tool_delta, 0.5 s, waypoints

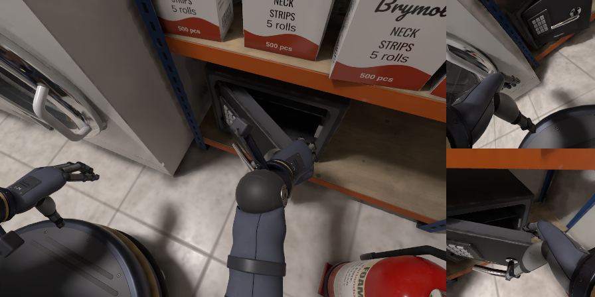R 67 516 242, -20 87 44, 91 1 41, 96, tips 15 -10 124, 22 104 124, 4 104 126, -13 105 122, -28 103 103. L -384 508 151, 0 100 0, -41 0 -91, 96, tips 15 12 123, 21 -106 124, 4 -106 125, -13 -107 122, -28 -104 102. Camera 855, -10 89 45, 99 11 0

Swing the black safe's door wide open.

R479405497511512486500t500500500i499499501m500500500r500500500l500500500 L500500500
